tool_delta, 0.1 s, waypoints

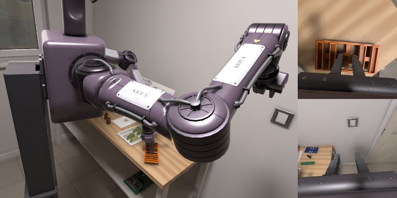R 425 193 602, 55 62 56, 71 0 -70, 37. L 89 683 850, 23 97 -1, -3 0 -100, 22. Base. Camera 721, 4 40 92, 99 -10 0

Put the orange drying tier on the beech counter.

R500499500501499499500 L497500514499499499494 B500500500
